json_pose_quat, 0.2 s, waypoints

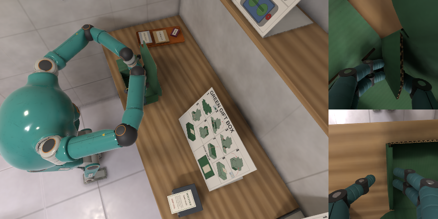R 525 -37 952, 3 1 -100, -3 100 1, 31, tips 0 -23 145, 12 26 148, -12 24 147. L 578 171 869, 28 -2 -96, 69 -69 22, 1, tips 0 13 146, 12 -6 145, -12 -3 143. Base. Camera 399 -647 1979, 19 44 -88, 94 -35 3
{"right": {"position": [0.525, -0.037, 0.952], "rotation": [0.015, -0.015, 1.000, 0.005], "gripper": 0.031, "thumb": [0.000, -0.023, 0.145], "index": [0.012, 0.026, 0.148], "middle": [-0.012, 0.024, 0.147]}, "left": {"position": [0.578, 0.171, 0.869], "rotation": [0.065, 0.910, 0.388, 0.126], "gripper": 0.001, "thumb": [0.000, 0.013, 0.146], "index": [0.012, -0.006, 0.145], "middle": [-0.012, -0.003, 0.143]}, "base": [0.000, 0.000, 0.000]}

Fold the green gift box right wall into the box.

{"right": {"position": [0.528, -0.022, 0.964], "rotation": [0.020, -0.016, 1.000, 0.005], "gripper": 0.046, "thumb": [0.000, -0.030, 0.145], "index": [0.012, 0.032, 0.147], "middle": [-0.012, 0.030, 0.146]}, "left": {"position": [0.578, 0.171, 0.890], "rotation": [0.064, 0.915, 0.376, 0.128], "gripper": 0.002, "thumb": [0.000, 0.012, 0.146], "index": [0.012, -0.008, 0.145], "middle": [-0.012, -0.004, 0.143]}, "base": [0.000, 0.000, 0.001]}
